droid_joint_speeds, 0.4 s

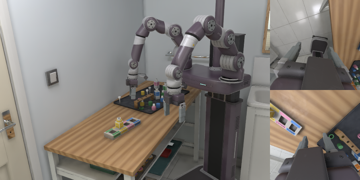R joints 26 23 36 103 3 14 -5, 378 -343 151, 8 -3 -100, -41 -91 -1, 54. L joints -2 34 15 94 0 37 2, 482 172 212, 0 0 -100, 0 -100 0, 94. Torso joints 798. Base. Camera 1270 996 742, -53 -78 -32, -81 58 -5

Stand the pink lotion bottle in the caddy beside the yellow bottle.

[0.78, -0.17, 0.07, 0.24, -0.02, -0.02, -0.30, 0.43, 0.00, 0.00, 0.00, 0.00, 0.00, 0.00, 0.00, 0.00, 0.000, 0.000, 0.000, 0.000]
